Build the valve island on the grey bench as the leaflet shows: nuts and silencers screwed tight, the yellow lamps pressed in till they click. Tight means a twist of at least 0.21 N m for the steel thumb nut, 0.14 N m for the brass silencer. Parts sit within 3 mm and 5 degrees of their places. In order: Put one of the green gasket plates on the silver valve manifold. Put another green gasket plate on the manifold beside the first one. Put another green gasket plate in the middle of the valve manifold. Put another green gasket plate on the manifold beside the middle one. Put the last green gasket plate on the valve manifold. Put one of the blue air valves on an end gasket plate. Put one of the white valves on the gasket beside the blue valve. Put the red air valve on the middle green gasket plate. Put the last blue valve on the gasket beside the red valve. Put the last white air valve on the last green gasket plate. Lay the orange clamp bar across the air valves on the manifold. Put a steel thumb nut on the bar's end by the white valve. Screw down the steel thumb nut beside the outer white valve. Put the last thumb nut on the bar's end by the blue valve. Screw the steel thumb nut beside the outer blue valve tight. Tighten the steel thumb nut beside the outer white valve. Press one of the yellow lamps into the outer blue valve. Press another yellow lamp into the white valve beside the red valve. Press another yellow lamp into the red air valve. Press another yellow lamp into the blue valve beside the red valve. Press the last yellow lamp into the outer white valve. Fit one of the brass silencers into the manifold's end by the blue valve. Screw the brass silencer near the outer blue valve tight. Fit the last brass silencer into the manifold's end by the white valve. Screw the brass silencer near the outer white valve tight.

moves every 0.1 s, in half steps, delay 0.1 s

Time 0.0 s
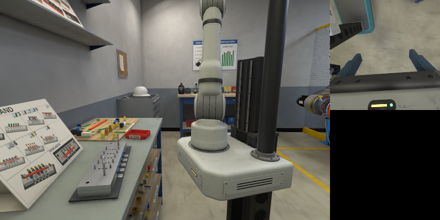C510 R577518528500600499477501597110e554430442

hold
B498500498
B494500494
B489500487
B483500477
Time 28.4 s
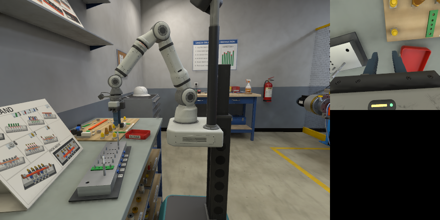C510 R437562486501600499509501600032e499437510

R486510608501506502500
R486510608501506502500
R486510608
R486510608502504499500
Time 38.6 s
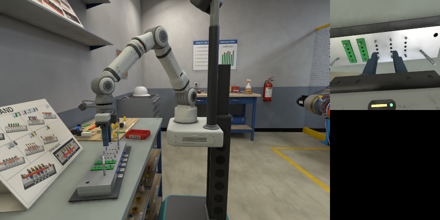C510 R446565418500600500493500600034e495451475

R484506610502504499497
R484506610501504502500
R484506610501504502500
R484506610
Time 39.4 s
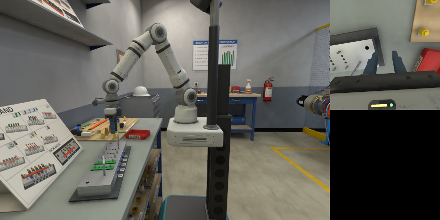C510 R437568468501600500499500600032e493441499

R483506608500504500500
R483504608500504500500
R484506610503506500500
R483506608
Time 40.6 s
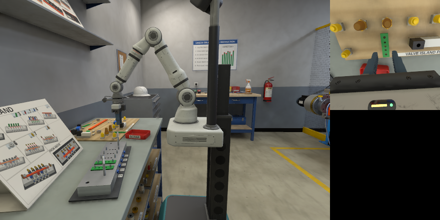C510 R429571521501600500506500600032e489440523

R502500499
R500514500
R500538500
R498556501
R498560501
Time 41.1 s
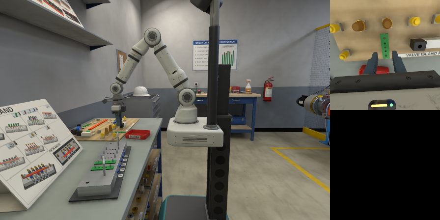C510 R429573520501600500506500600032e486442523

R500548500
R500532500
R500516500
R500506500
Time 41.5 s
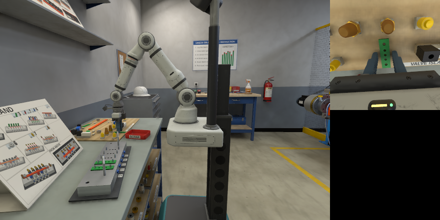C510 R429585521501600500506500600032e478447523

hold
hold
R500502500500500500477
hold
hold
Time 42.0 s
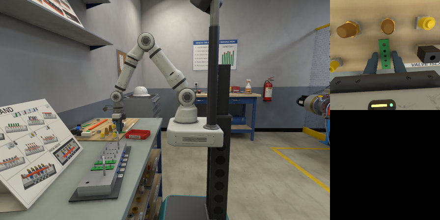C510 R429585521500600500506500600032e478447523

hold
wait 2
R500498500
R500488500
R500476500
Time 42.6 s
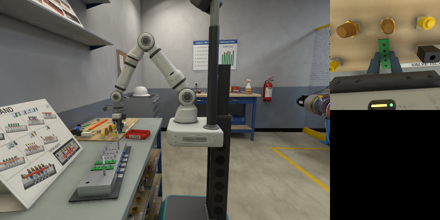C510 R429585521501600500506500600021e478447523

R500466500
R500464500
R500466500
R500476500
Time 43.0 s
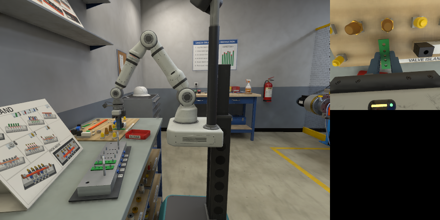C510 R429579521500600500506500600021e483444523

R500488500
hold
hold
R506492473500498500500
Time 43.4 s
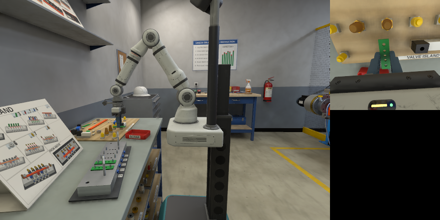C510 R429576521501600500506500600021e485442523

R509482444
R513474417500496500500
R516472403
R518470399499496498500
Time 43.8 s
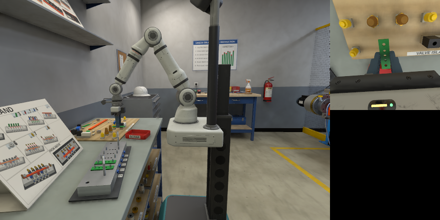C510 R431572510500600501504499600021e489441518

R518470396499496498500
R517470395497496500500
R517470395498496501500
R518468396500496500500
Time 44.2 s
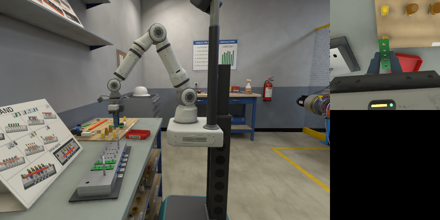C510 R435566488501600501502499600021e494439509

R518468396499496498500
R515470396499496498500
R515470396499496498500
R515470396497496500500
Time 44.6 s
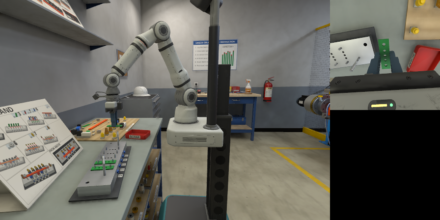C510 R439559465500600501499499600021e498438501

R517468398497496500500
R518470396500496500500
R517472395500494500500
R517480395
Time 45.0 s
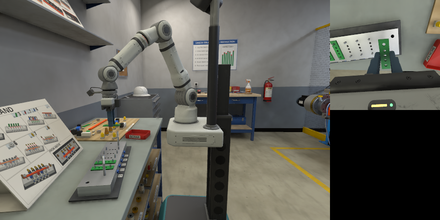C510 R442553443500600501496499600021e500440493

R517492398499496498500
R515522405499496498500
R511552416
R508576442498498501500
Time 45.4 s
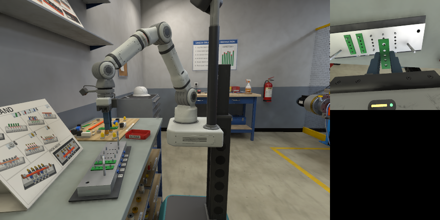C510 R446552421501600501492499600021e499446481

R506584468
R502570487
R500548497
R500524500
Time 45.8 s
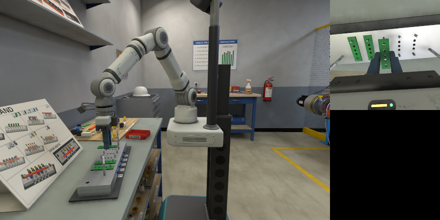C510 R448568412500600501491499600021e495454471

hold
hold
hold
R498510501
R498518501
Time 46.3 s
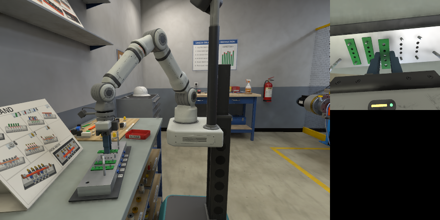C510 R448571412500600500491500600021e494455470

R498520501
R500518500
R500520500
R500520500
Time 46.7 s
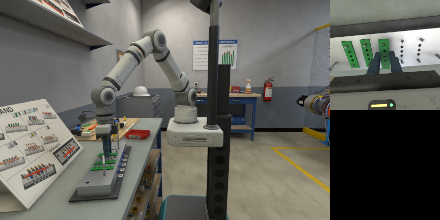C510 R447574412500600501491499600021e492457469

R500512500
hold
hold
R500502500500500500514
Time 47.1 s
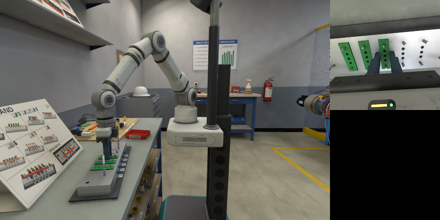C510 R447578412500600501491499600021e492458468

R500502500500500500509
hold
hold
R498490504
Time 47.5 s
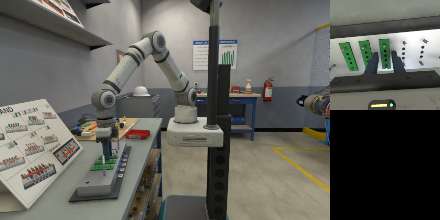C510 R447578411500600501491499600030e492458468

R498466507500498500500
R487454525500494500500
R468460557500486500500
R451478583500480500505
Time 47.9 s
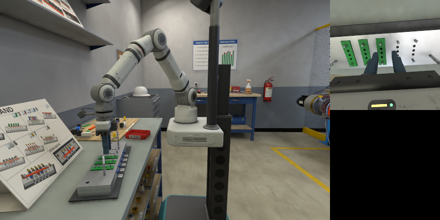C510 R446571416500600501488499599030e493455471

R443492593500478500500
R443498593500478500500
R444500594500478500500
R444500594501478502497
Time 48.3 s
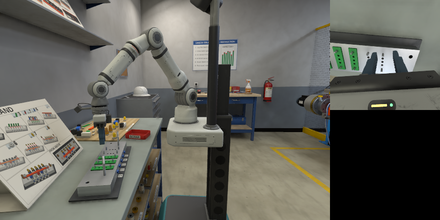C510 R433569435500600500472500596035e489451482

R444502594501478502500
R446502593500478500500
R446500593500478500500
R444500594501478502500
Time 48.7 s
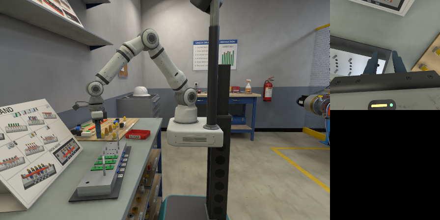C510 R421569456501600499456501590032e483450491

R444500594501478502500
R444502594503478500500
R443500593501478502500
R444500591500478500500
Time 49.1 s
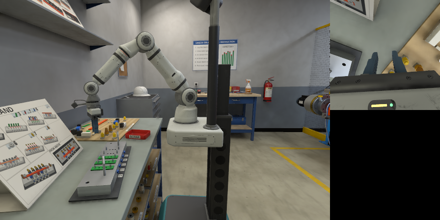C510 R410570474501600500444500583032e477451501

R444502594500478500500
R444502594501478502500
R444500594501480502500
R444500594500480500500
